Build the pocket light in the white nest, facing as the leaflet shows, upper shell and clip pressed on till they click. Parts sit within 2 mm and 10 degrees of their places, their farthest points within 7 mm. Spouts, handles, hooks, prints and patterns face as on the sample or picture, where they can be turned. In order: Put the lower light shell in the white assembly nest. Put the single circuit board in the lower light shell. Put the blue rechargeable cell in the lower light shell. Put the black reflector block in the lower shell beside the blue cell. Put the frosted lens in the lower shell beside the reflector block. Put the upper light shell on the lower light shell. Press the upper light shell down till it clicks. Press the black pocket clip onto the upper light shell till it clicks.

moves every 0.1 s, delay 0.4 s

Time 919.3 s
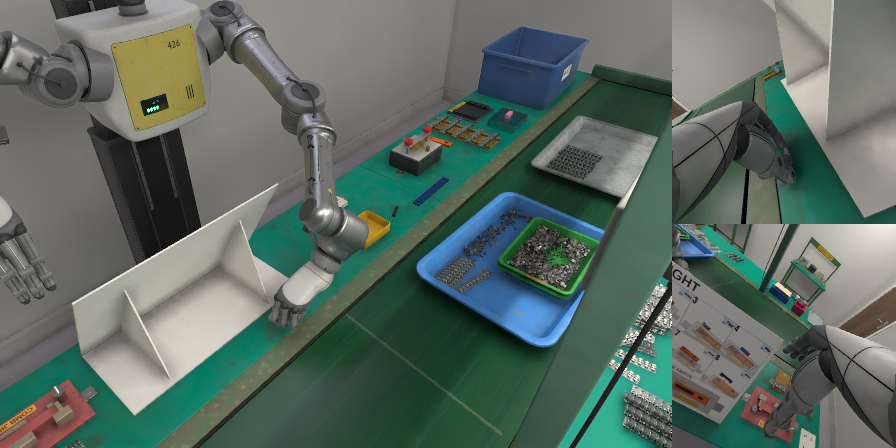C539 R380622379500600500575500434104t509490633i525612635m507613635r489613631e297530443 L472692412479598500562513577001t518462622i519436624m507453576r489456568e479616508

L500490502
L500489502
L500490503
L499492503
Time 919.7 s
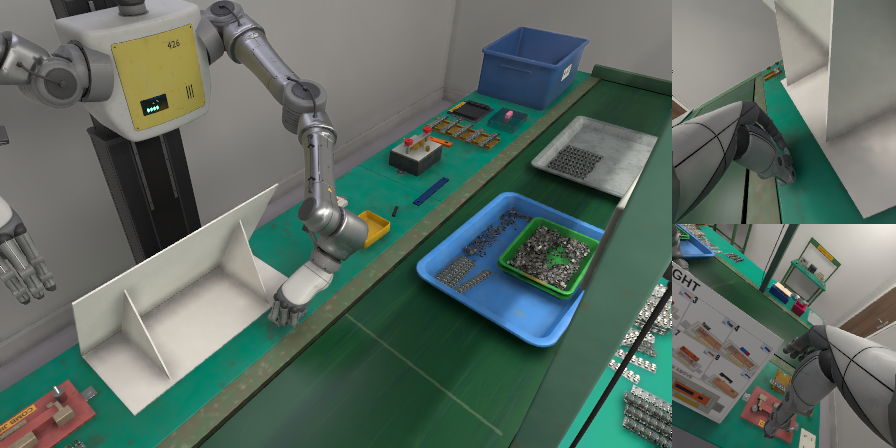C539 R380622379500600500575500434104t509490633i525612635m507613635r489613631e297530443 L472692412479598500562513577001t518462622i519436624m507453573r489456565e480615508

L499495502
hold
hold
hold
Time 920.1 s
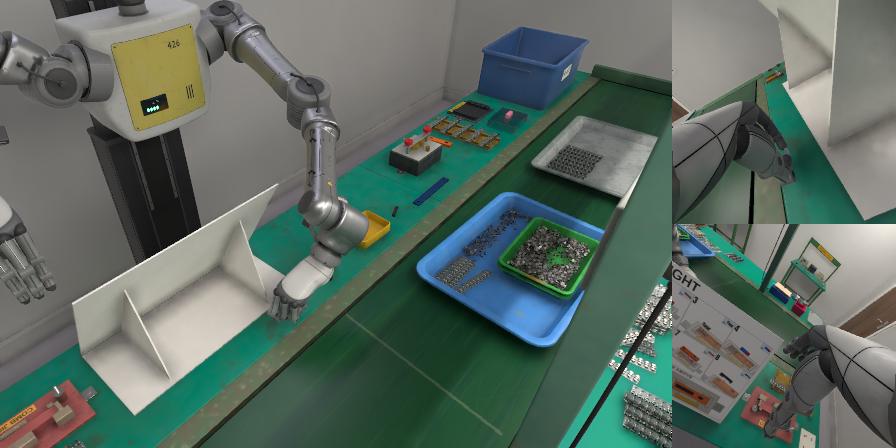C539 R380622379500600500575500434104t509490633i525612635m507613635r489613631e297530443 L472688412479598500562513577002t518462623i519436624m507452571r489455564e482613509

L499497503
L500494505499501500500
L501490510499503500500
L502488516500507500500e509492507
L503487525500511500500e513490508
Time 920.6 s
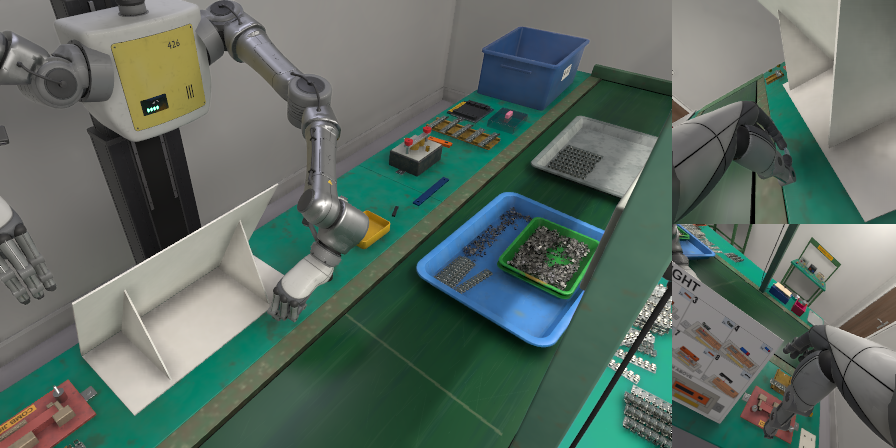C539 R380622379500600500575500434104t509490633i525612635m507613635r489613631e297530443 L472688412479598500562513577002t518462623i519436624m507452571r489455564e483613510

L503486533500515500500
L504486538500518500500
L505487541500519501500
L505489542501519501500
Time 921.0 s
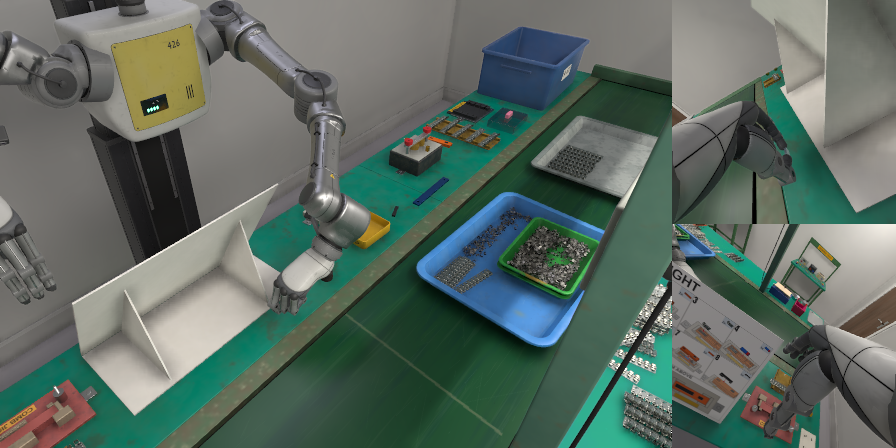C539 R380622379500600500575500434104t509490633i525612635m507613635r489613631e297530443 L473685415479598500566514574002t518462623i519436624m507452571r489455564e487610513

L505491542501520501500
L505494542501520500500e510497511
L505496542501520500500e509496511
L505497542501520500500e509498512
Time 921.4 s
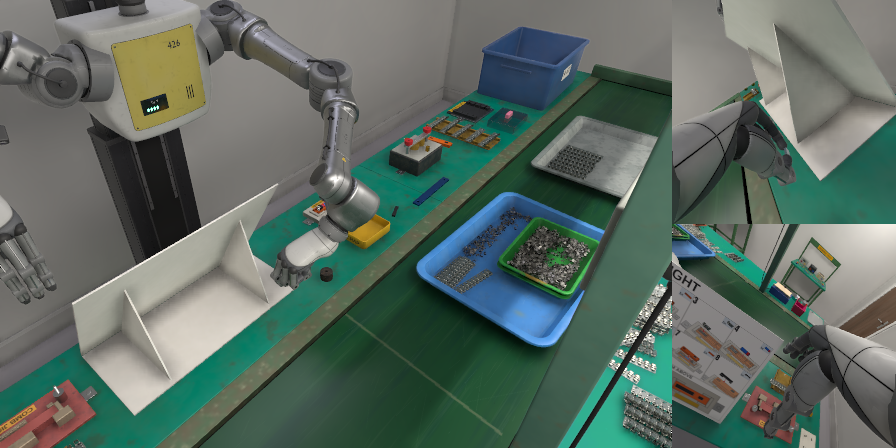C539 R380622379500600500575500434104t509490633i525612635m507613635r489613631e297530443 L475680430480598504582514556002t518462623i519436624m507452571r489455564e496607521

L505499542501520501500e508500513
L505499541501519501500e508500513
L504499541501519500500e508499514
L504500542501520500500e507499512
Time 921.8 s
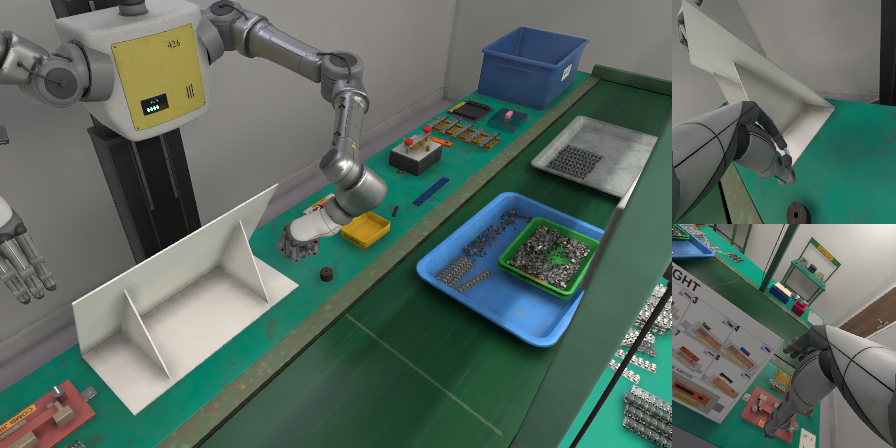C539 R380622379500600500575500434104t509490633i525612635m507613635r489613631e297530443 L477677447483598510594513531002t518462623i519436624m507452571r489455564e503605528

L505500542501520500500t500494498e507498513
L505501542501520500500e507499513
L505502542501520500500e507499514
L505502541501519500500e507498516
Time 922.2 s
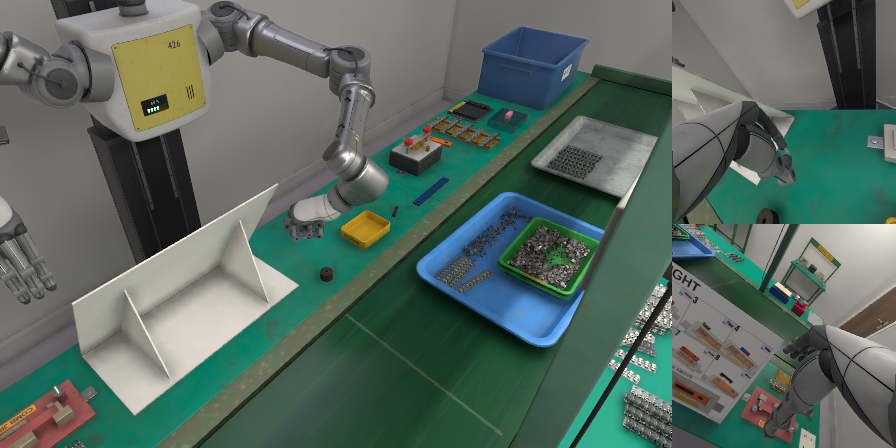C539 R380622379500600500575500434104t509490633i525612635m507613635r489613631e297531443 L480677462485598514599514508002t518462623i519436624m507452571r489455564e508604536

L505503541501519500500t500495498e506499514
L504504540501519500500e506498515
L504505536501517500500
L504508529501514500500
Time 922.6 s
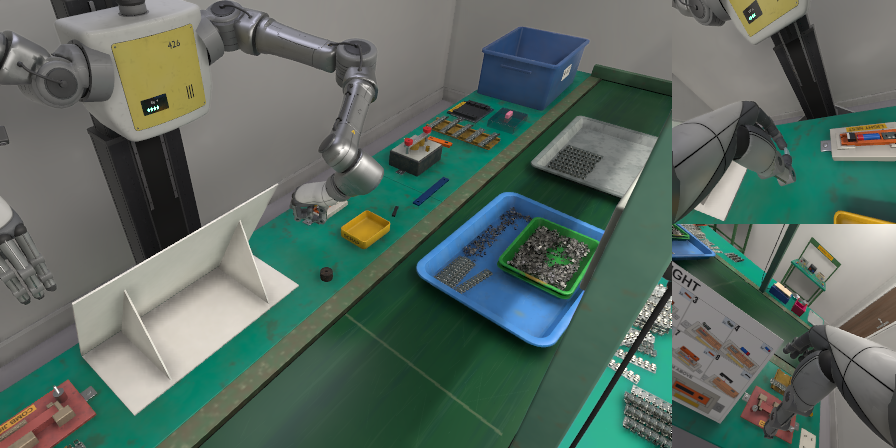C539 R380622379500600500575500434104t509490633i525612635m507613635r489613631e297530443 L482678481491598518596513476001t518462622i519436624m507452571r489455564e512602543

L502510521501510500500
L501512512500505500500t500495499i501504499
L500511506500502500500t499496499i500504499m500500501
L500509503t499496499r500500501
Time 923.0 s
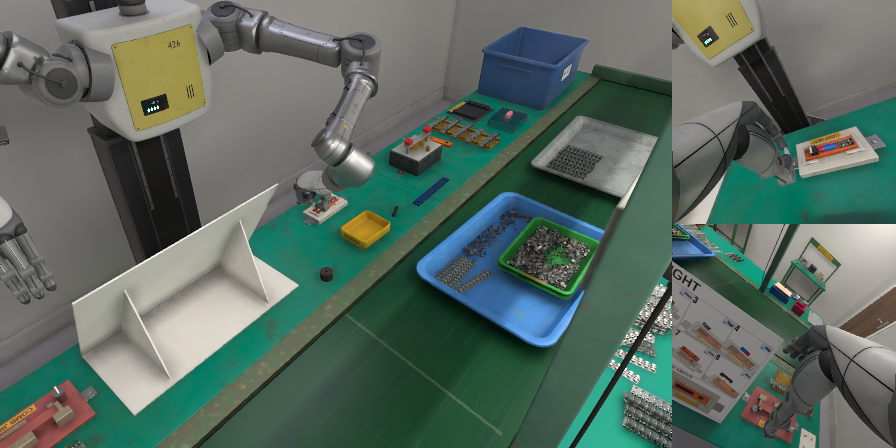C539 R380622379500600500575500434104t509490633i525612635m507613635r489613631e297531443 L485680497496598520587513452001t518462622i519436624m507452571r489455564e515601551

L500506501t499496498
Lt500496498m500501501
Lt500496498
Lt499496499
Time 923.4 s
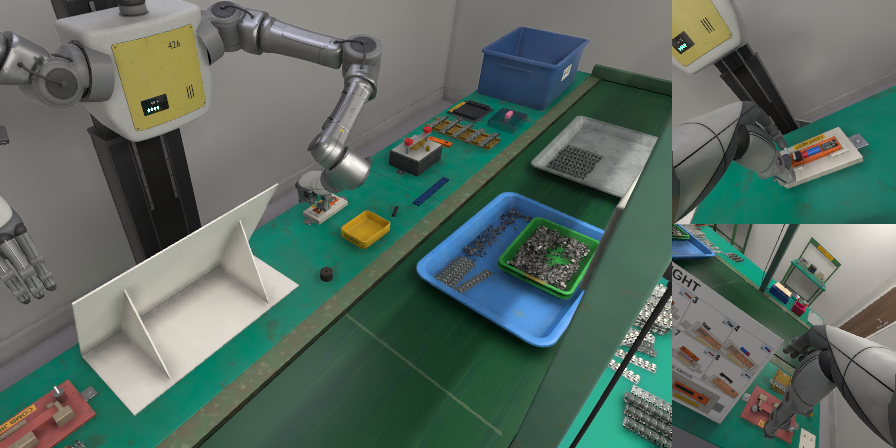C539 R380622379500600500575500434104t509490633i525612635m507613635r489613631e297531443 L485684503498598520581514444002t518461623i519435624m507452572r489455564e515604553

Lt499496499i501505498
Lt499496499
Lt499496499
Lt499496499
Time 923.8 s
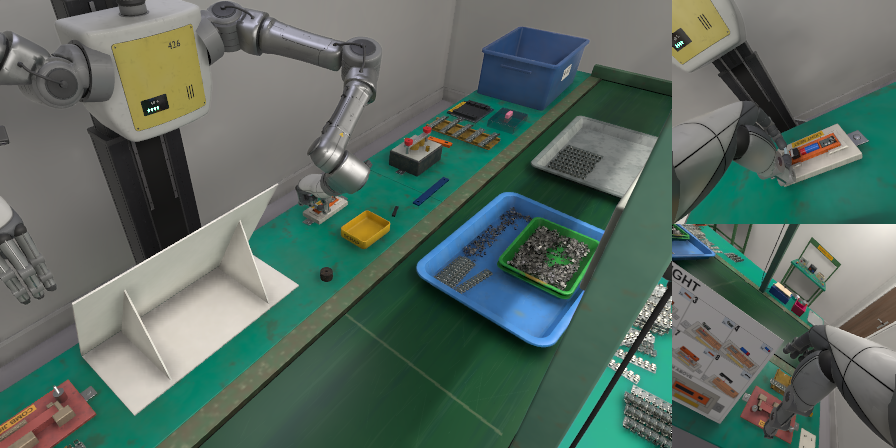C539 R380622379500600500575500434104t509490633i525612635m507613635r489613631e297531443 L485686503498598521581514444001t518461622i518435624m507453573r489455565e515605553

Lt499496499
Lt499496499
Lt499496499
Lt499496498
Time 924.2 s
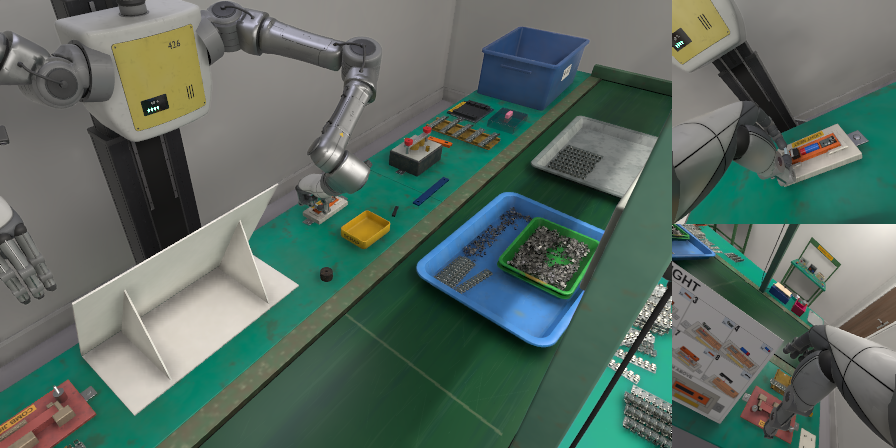C539 R380622379500600500575500434104t509490633i525612635m507613635r489613631e297531443 L485686503498598521581514444001t518462622i519436624m507453573r489455565e515605553

Lt499495498
L500500501t499495498
Lt499496499
L500500501t499496499
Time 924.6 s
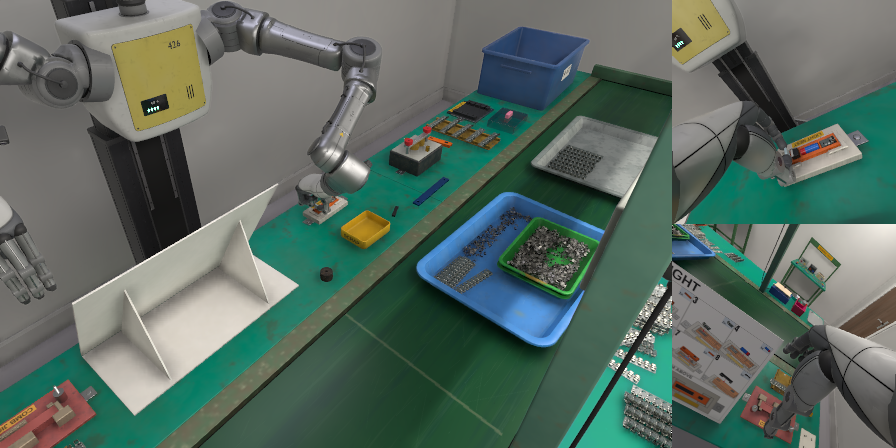C539 R380622379500600500575500434104t509490633i525612635m507613635r489613631e297531443 L485686503498598521581514444001t518462623i519436624m507453573r489455565e515605553

Lt499496499
Lt499496499
Lt499496499
L500500501t499496499
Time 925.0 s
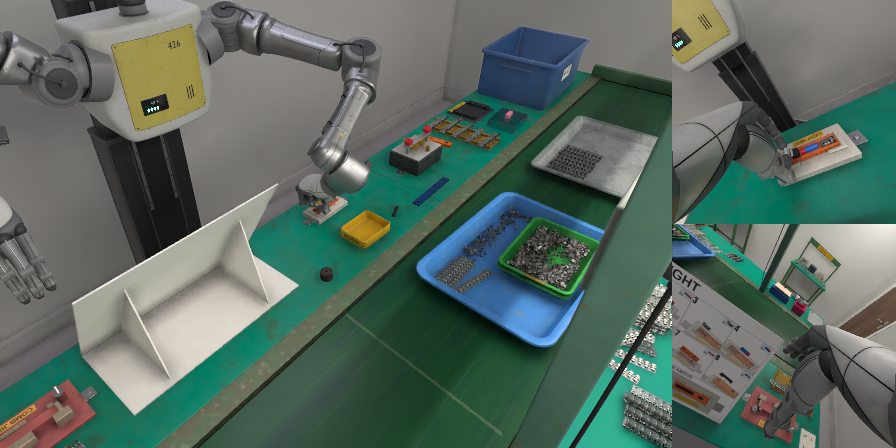C539 R380622379500600500575500434104t509490633i525612635m507613635r489613631e297531443 L486686503498598521581514444001t518462622i519436624m507453573r489455565e515605553

L499500500t499495498
L499500500t499495498
L499501500t499495498
L500501501500498500500t499496499
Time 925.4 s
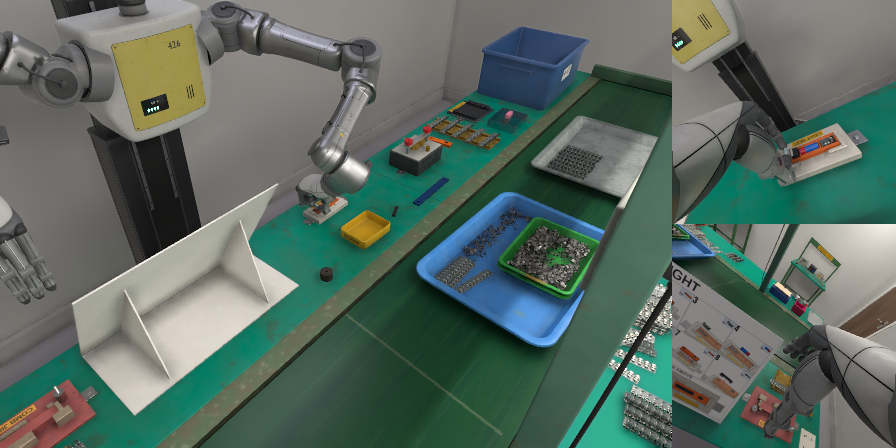C539 R380622379500600500575500434104t509490633i525612635m507613635r489613631e297531443 L486686503498598521581514444001t518462623i519436624m507453573r489455565e515605553

L501501502500494500500t499496499
L501500502500493500500t499496499
Lt499496499
L500499502500502500500t499496499
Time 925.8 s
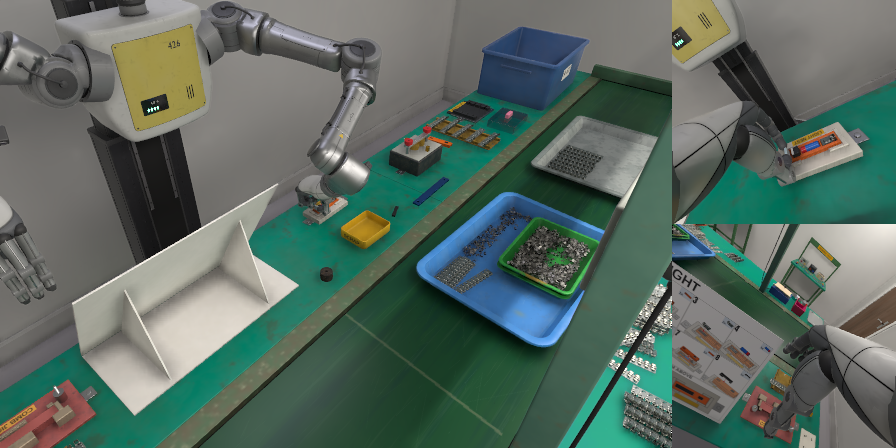C539 R380622379500600500575500434104t509490633i525612635m507613635r489613631e297531443 L485687502498598521582514444001t518462622i519436624m507453573r489455565e515606552

L499500502500506500500t499496498
L499500501500509500500t499495498e497497491
L499500500499510500500t499495498
L499499500499508500500t499496499
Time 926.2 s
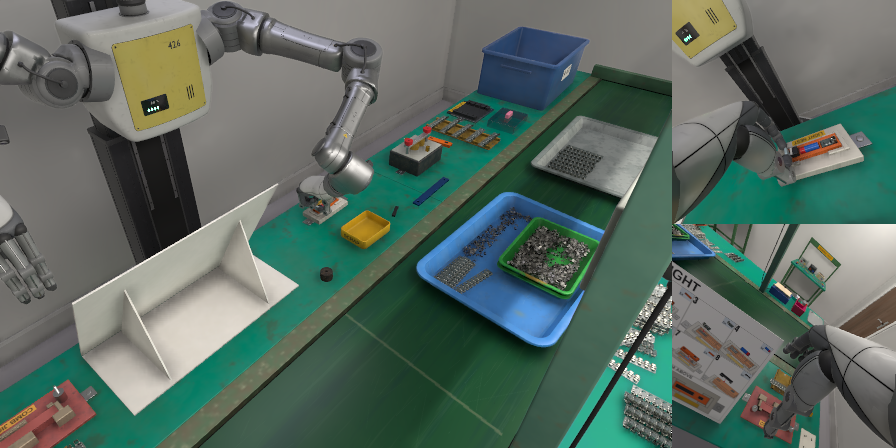C539 R380622379500600500575500434104t509490633i525612635m507613635r489613631e297531443 L486687503497598521585514449001t518462623i519436624m507453573r489455565e515606554

L500500501500504500500t499496499
L501500502500499500500t499496499
L501500502500494500500t499496499
L500500502500493500500t499496499
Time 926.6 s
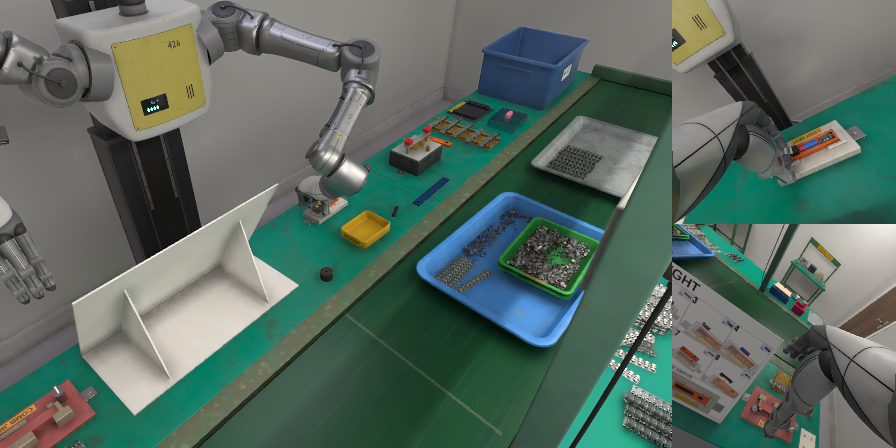C539 R380622379500600500575500434104t509490633i525612635m507613635r489613631e297530443 L485687503499598520578514439001t518462622i519436624m507453573r489455565e514605551

L500500501500496500500t499496499
Lt499496498
Lt499496498
Lt499496499
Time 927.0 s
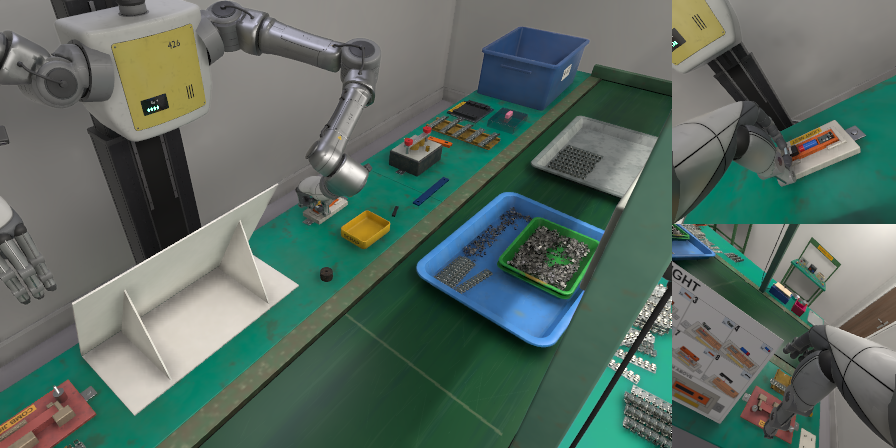C539 R380622379500600500575500434104t509490633i525612635m507613635r489613631e298530443 L486687503498598521580514442001t518462622i519436624m507453573r489455565e514606551

Lt499496499
Lt499496499
Lt499496499
Lt499496499
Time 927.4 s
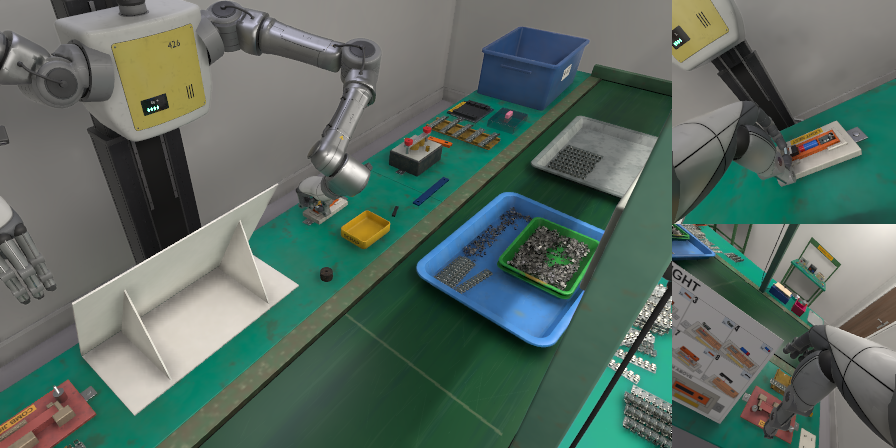C539 R380622379500600500575500434104t509490633i525612635m507613635r489613631e297530443 L486688503498598521581514443001t518462622i519436624m507453573r489455565e515606552

Lt499496499
Lt499496499
Lt499498499i500502499
Lt500500499i500501500
Lt500501500i500499500
Lt500501500
Lt500501500i500499499
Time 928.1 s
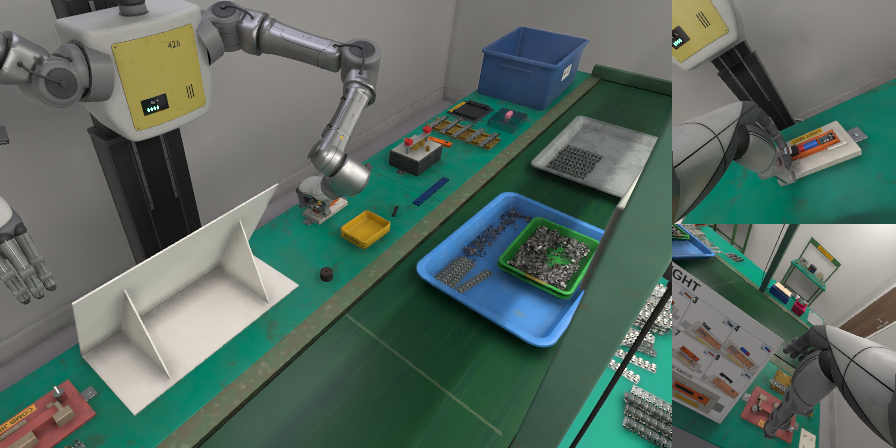C539 R380622379500600500575500434104t509490633i525612635m507613635r489613631e297530443 L486688503498598521581514443001t518462622i519436624m507453573r489455565e515606552

Lt500502500i500499500
Lt499505500i499496500
hold
Lt499504500
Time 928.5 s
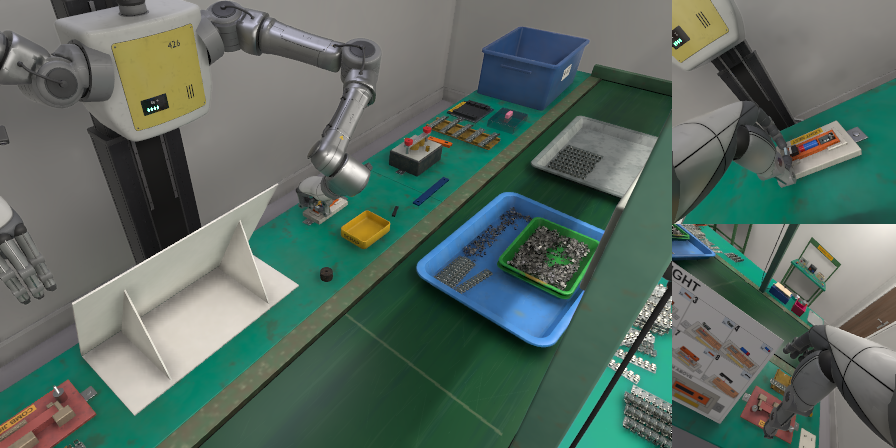C539 R380622379500600500575500434104t509490633i525612635m507613635r489613631e297530443 L486688503498598521581514443003t517463622i519434624m507453573r489455565e515606552

Lt500501500i500500499m500500503r500501502
Lm500500505r500501504
Lt500499500m500500505r500501505
hold
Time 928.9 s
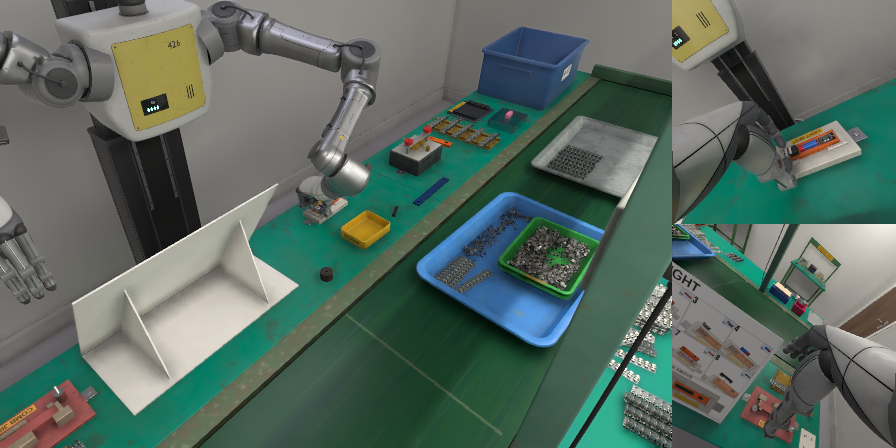C539 R380622379500600500575500434104t509490633i525612635m507613635r489613631e297530443 L486688503498598521581514443008t517467622i518431624m507453573r489455565e515606552

Lm500500502r500500503
Lm500500502
L499498501
L499496501
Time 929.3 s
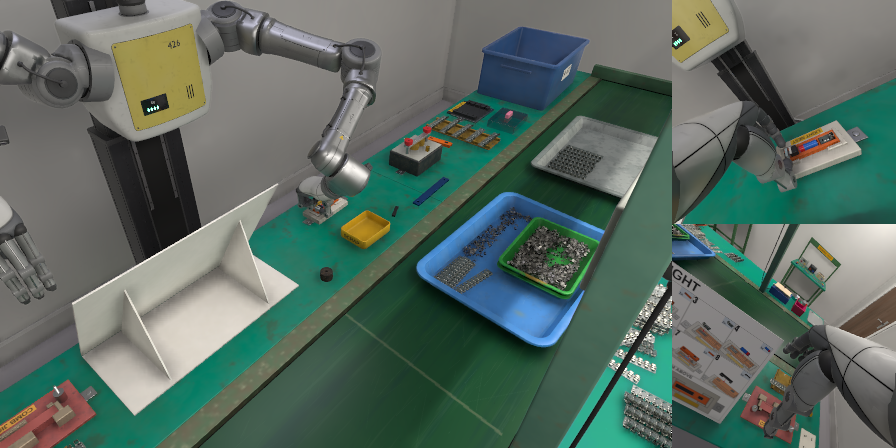C539 R380622379500600500575500434104t509490633i525612635m507613635r489613631e297530443 L486688503498598521581514443009t517468622i518431623m507453578r489456569e515606552

L500493502
L501490502500499500500
L503487504500496500500t499504500i499496500
L505486507499493500500
L508488511499489500500
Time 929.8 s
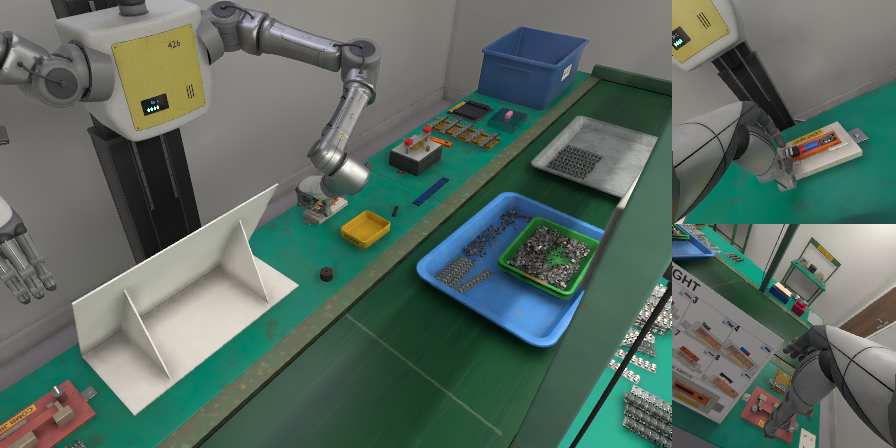C539 R380622379500600500575500434104t509490633i525612635m507613635r489613631e298530443 L485687503498598521581514443009t517467622i518431623m507454580r489456571e515606552

L511490514499485500500i500499500
L514492517499482499500e508489531
L515493518499481499500
L515492518499480500500
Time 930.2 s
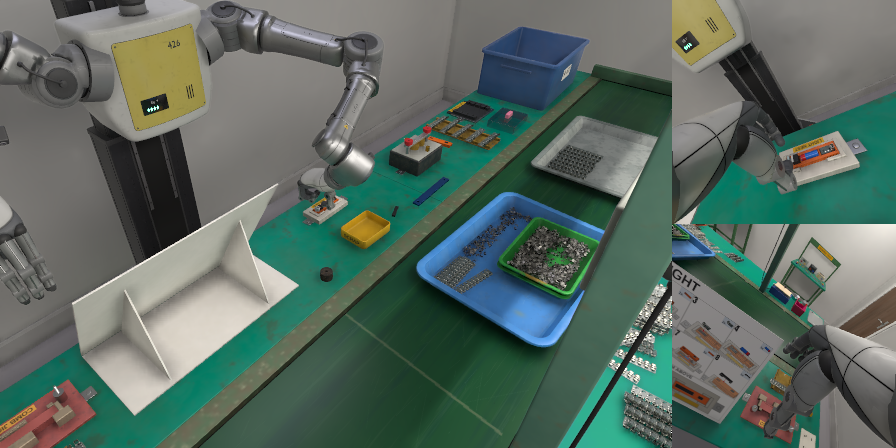C539 R380622379500600500575500434104t509490633i525612635m507613635r489613631e298530443 L487682504497598520585513449014t516471622i518427624m507453580r489456571e516603556

L514492518498480500500
L514494519499480499500
L515493518499480499500
L515492518499480499500e499489534
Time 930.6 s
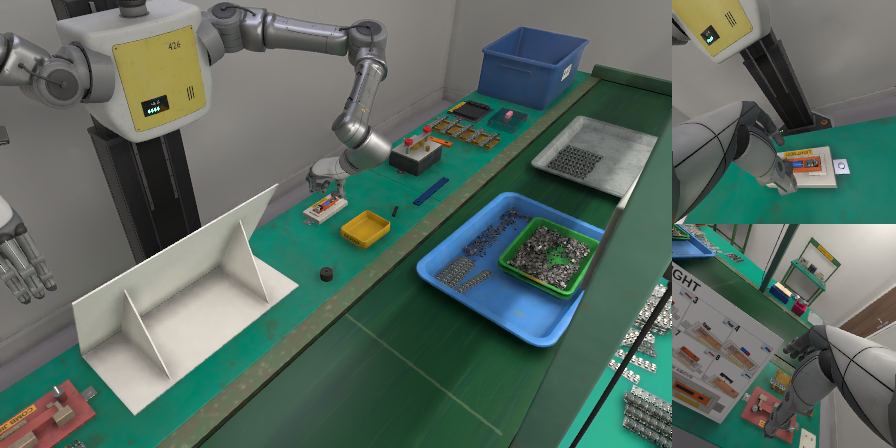C539 R380622379500600500575500434104t509490633i525612635m507613635r489613631e297531443 L493678511493598517596511473015t516471622i518427624m507453580r489456571e520598568

L514493518499480499500e498488533
L514493518499480498500
L514493518499480498500
L514493518499481499500
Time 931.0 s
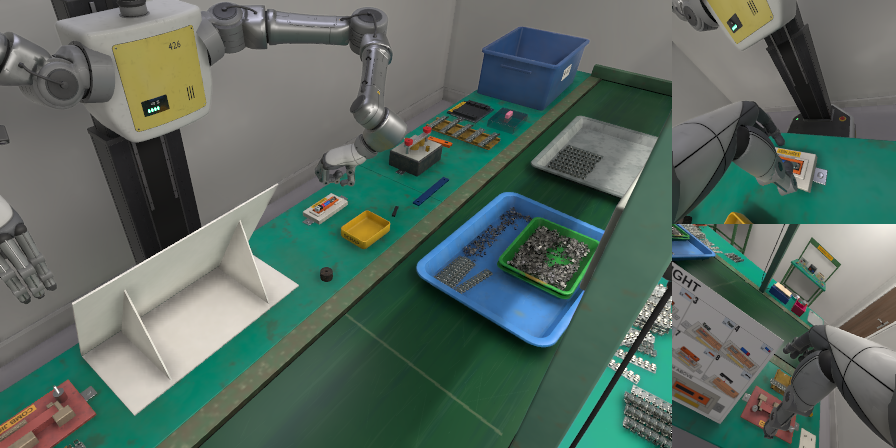C539 R380622379500600500575500434104t509490633i525612635m507613635r489613631e297531443 L498676517490599513599510498015t516471622i518427624m507453580r489456571e521595585

L514493518500481499500
L514493518500480499500
L514493518500480498500
L514493518499480498500e490487527
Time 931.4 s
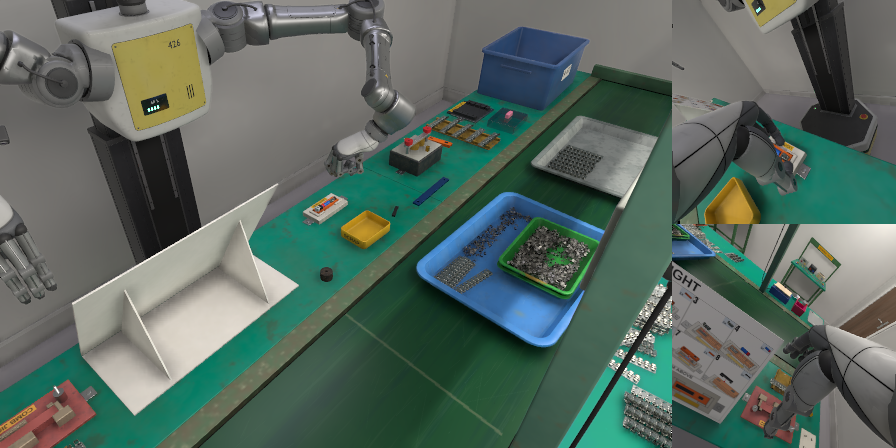C539 R380622379500600500575500434104t509490633i525612635m507613635r489613631e297531443 L505673525489599509595508531015t516471622i518427624m507453580r489456571e519590600

L514492517499480498500e489484525
L513492518500480499500e488487525
L513493518500480499500e488489523
L514493517500481498500e487489523
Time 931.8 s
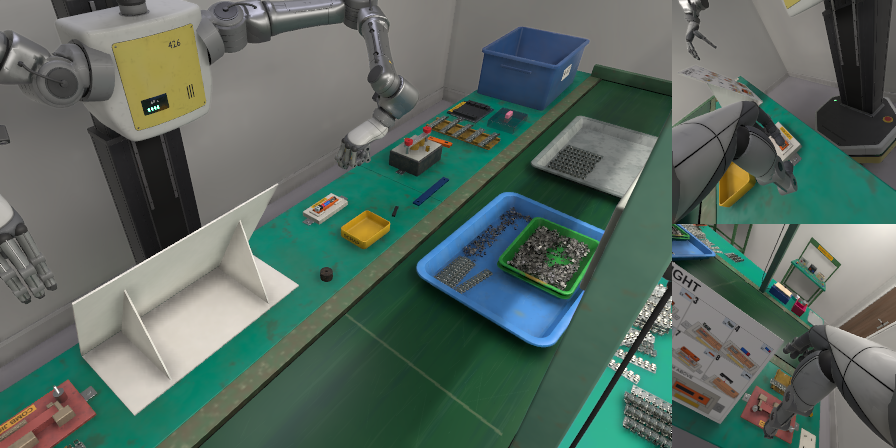C539 R380622379500600500575500434104t509490633i525612635m507613635r489613631e297531443 L511670532489599506582506557015t516471622i518427624m507453580r489456571e516586613

L514493517501481498500
L513493518501480499500
L513493517500480499500
L513493517500480498500
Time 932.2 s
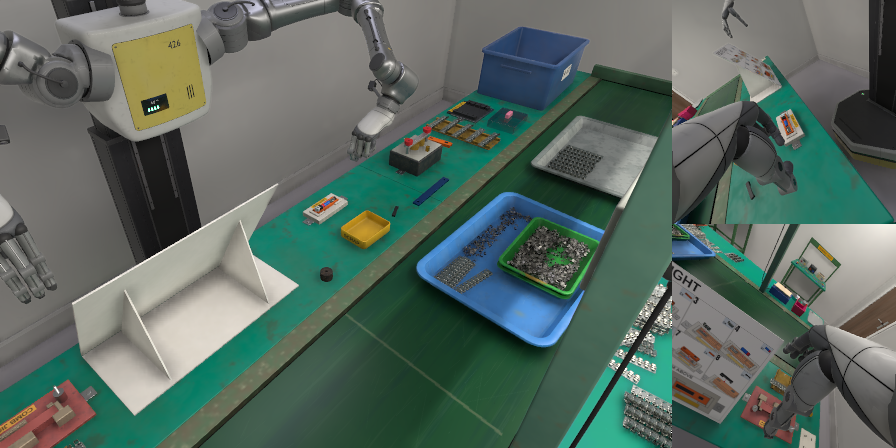C539 R380622379500600500575500434104t509490633i525612635m507613635r489613631e297531443 L517668538490599503565505576015t516471622i518427624m507453580r489456571e511579625

L513493517501480498500
L513492517501480498500
L513492517501480499500
L513493517501481499500
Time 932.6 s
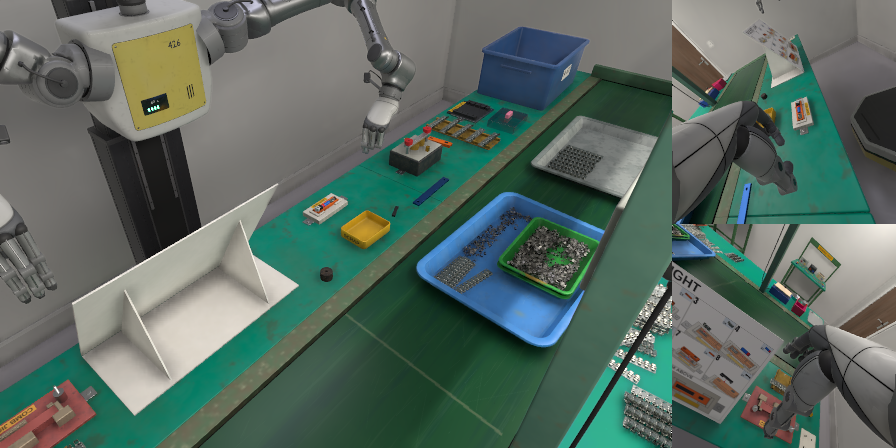C539 R380622379500600500575500434104t509490633i525612635m507613635r489613631e298531443 L523665545491600501540503592015t516471622i518427624m507453580r489456571e505575634

L514493517501480499500
L514493517502480499500
L513493517502480499500
L513493517501480499500
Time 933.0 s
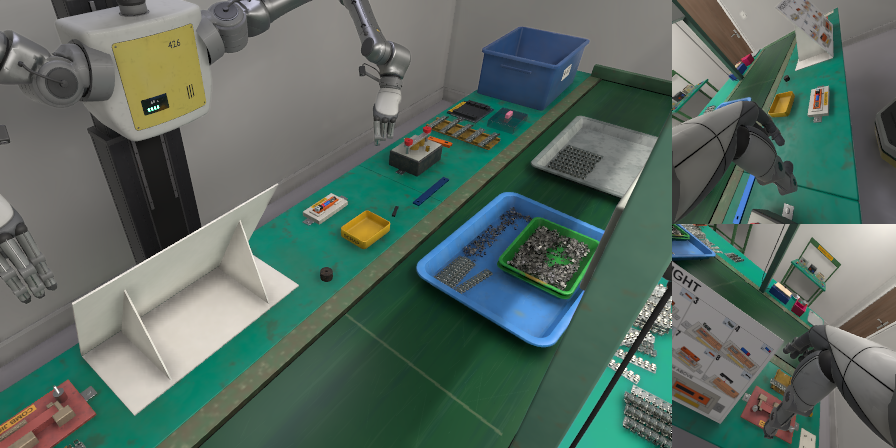C539 R380622379500600500575500434104t509490633i525612635m507613635r489613631e298531443 L530662553493600500508501600015t516471622i518427624m507453580r489456571e498570642

L513492517501480499500
L513493517502480499500
L513494517502480499500
L514495517501480499500
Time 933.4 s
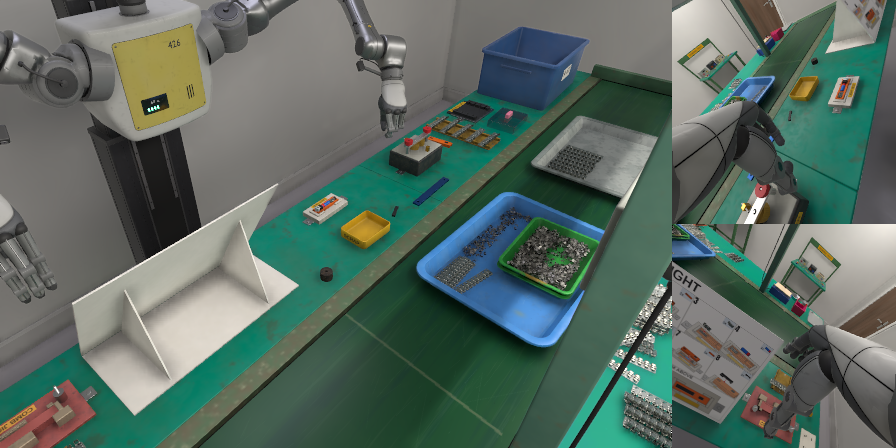C539 R380622379500600500575500434104t509490633i525612635m507613635r489613631e298531443 L535659559494600501482498598015t516471622i518427624m507453580r489456571e492567647

L513496516500480499500
L513497516499480499500
L512498516499480499500
L512499516499480499500
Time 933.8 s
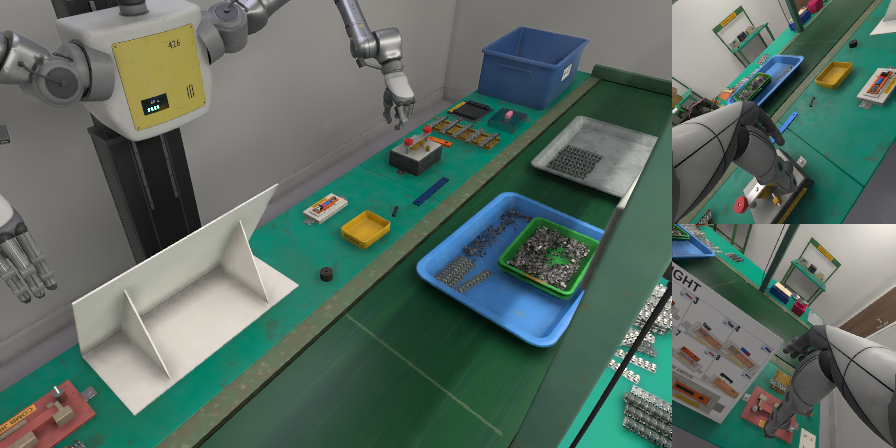C539 R380622379500600500575500434104t509490633i525612635m507613635r489613631e298531443 L542657566494600501451496587015t516471622i518427624m507453580r489456571e488565651

L512499516499480499500
L513499516499479499500
L513499516499479499500
L512499516499480499500
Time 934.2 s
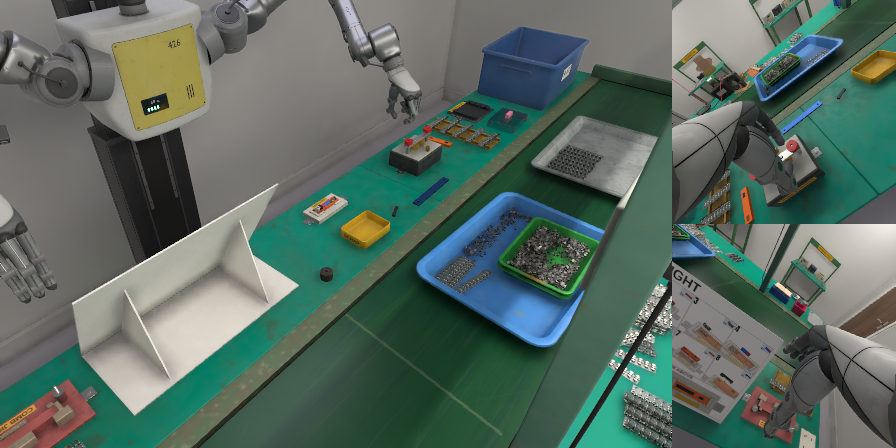C539 R380622379500600500575500434104t509490633i525612635m507613635r489613631e298531443 L548656573495600499428497570015t516471622i518427624m507453580r489456571e485564653

L511500515499480499500
L511500515499480499500
L512499515500480499500
L512499516500480499500
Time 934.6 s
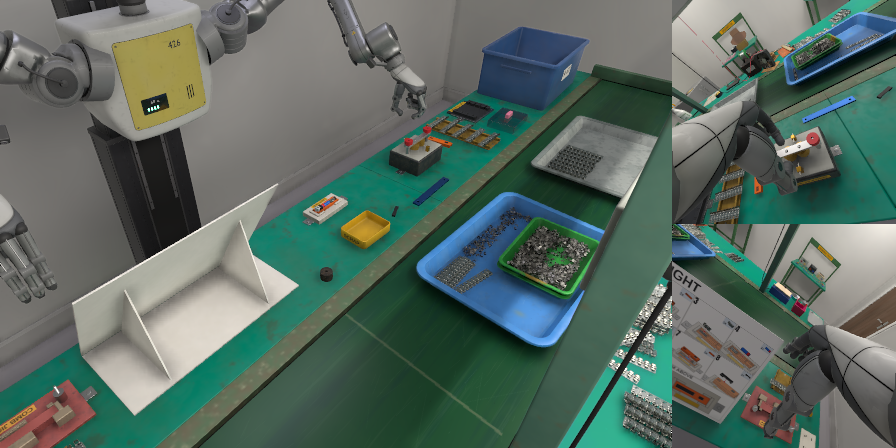C539 R380622379500600500575500434104t509490633i525612635m507613635r489613631e298531443 L554656579497600496411499545015t516471622i518427624m507453580r489456571e483564654

L512499515500480498500
L512499515500480498500
L512499515500480499500
L511500515500480499500
